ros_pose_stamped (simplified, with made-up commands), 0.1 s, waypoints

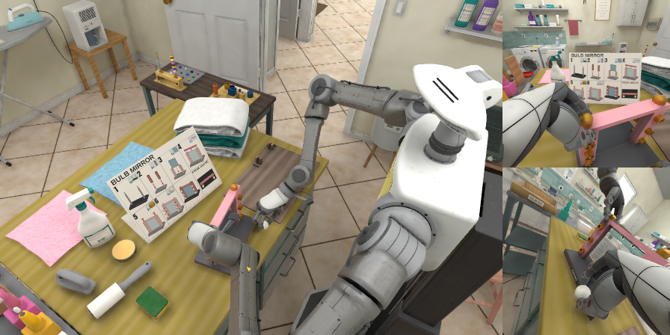R 468 37 76, 13 20 -97, 54 81 24, 23, tips 15 29 134, 27 67 135, 7 70 135, -11 47 60. L 566 229 212, 8 -54 -84, -99 -14 0, 24, tips 15 -30 134, 25 -70 135, 5 -70 135, -11 -47 60. Base. Camera 157 669 1120, 35 -60 -72, -87 -50 -1
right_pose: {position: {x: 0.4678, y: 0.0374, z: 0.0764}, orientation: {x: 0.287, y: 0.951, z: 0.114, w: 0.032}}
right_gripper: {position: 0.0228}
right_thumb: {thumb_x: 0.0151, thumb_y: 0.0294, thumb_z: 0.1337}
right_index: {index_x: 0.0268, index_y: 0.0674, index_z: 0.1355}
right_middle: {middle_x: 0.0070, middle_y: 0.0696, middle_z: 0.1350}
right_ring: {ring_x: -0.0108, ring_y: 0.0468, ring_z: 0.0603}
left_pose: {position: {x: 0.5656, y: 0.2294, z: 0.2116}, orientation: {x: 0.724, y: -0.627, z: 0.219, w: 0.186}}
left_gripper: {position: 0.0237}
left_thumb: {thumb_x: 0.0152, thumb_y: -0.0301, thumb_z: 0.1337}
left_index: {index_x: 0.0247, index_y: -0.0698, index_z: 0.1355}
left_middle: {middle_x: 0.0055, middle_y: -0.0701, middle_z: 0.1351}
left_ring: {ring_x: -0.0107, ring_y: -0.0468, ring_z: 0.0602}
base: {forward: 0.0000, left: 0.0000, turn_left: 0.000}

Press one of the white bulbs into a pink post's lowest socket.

right_pose: {position: {x: 0.4652, y: 0.0820, z: 0.0764}, orientation: {x: 0.199, y: 0.963, z: 0.093, w: 0.156}}
right_gripper: {position: 0.0085}
right_thumb: {thumb_x: 0.0161, thumb_y: 0.0604, thumb_z: 0.1216}
right_index: {index_x: 0.0235, index_y: 0.0517, index_z: 0.1303}
right_middle: {middle_x: 0.0060, middle_y: 0.0553, middle_z: 0.1286}
right_ring: {ring_x: -0.0110, ring_y: 0.0461, ring_z: 0.0603}
left_pose: {position: {x: 0.5656, y: 0.2294, z: 0.2116}, orientation: {x: 0.726, y: -0.627, z: 0.214, w: 0.185}}
left_gripper: {position: 0.0093}
left_thumb: {thumb_x: 0.0177, thumb_y: -0.0701, thumb_z: 0.1158}
left_index: {index_x: 0.0220, index_y: -0.0459, index_z: 0.1264}
left_middle: {middle_x: 0.0053, middle_y: -0.0483, middle_z: 0.1250}
left_ring: {ring_x: -0.0106, ring_y: -0.0462, ring_z: 0.0605}
base: {forward: -0.0003, left: 0.0007, turn_left: 0.000}
